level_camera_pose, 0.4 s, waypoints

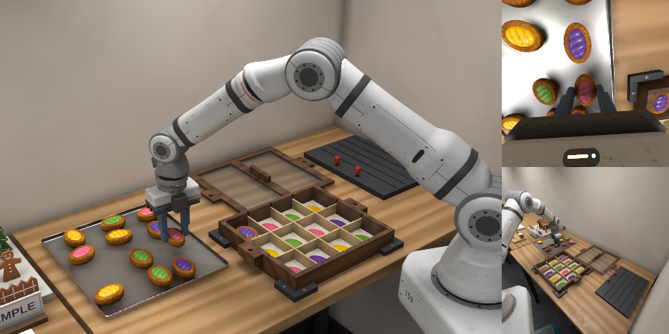R -163 821 1260, 0 100 0, 84 0 54, 40. Base. Camera 869, 1 46 89, 100 -1 0
R459705565500600500584500554040 B500500500

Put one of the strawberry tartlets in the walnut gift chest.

R472695561500600500583500555037
